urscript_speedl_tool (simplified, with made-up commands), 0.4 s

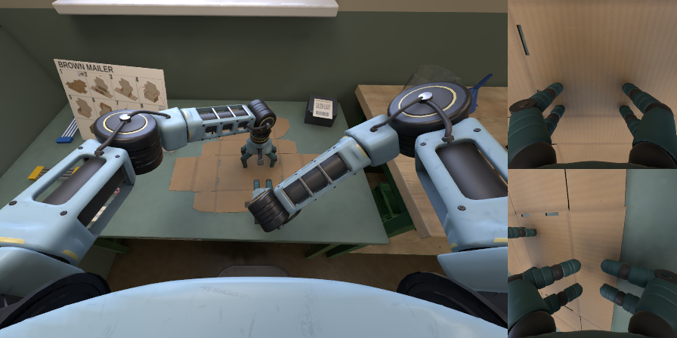R 28 558 238, -1 88 47, 2 47 -88, 22, tips 19 -21 109, 19 17 108, -19 17 108, -19 -21 109. L 17 560 398, 0 100 4, -100 0 -2, 82, tips 19 49 131, 19 -49 131, -19 -50 131, -19 50 131. Base. Head 0 57. Camera 577, 0 84 54, 100 0 0

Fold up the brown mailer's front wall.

right: speedl(in_tool([-0.002, -0.005, -0.006, 0.00, 0.00, 0.00]), a=5)
right: rq_move(199)
right: set_thumb([0.000, 0.000, 0.000])
right: set_index([0.000, 0.000, 0.000])
right: set_middle([0.000, 0.000, 0.000])
right: set_ring([0.000, 0.000, 0.000])
left: speedl(in_tool([0.000, 0.000, 0.000, 0.00, 0.00, 0.00]), a=5)
left: rq_move(103)
left: set_thumb([0.000, 0.000, 0.000])
left: set_index([0.000, -0.003, 0.000])
left: set_middle([0.000, 0.000, 0.000])
left: set_ring([0.000, 0.000, 0.000])
set_base([0.000, 0.000, 0.000])
set_head([0.00, 0.00])
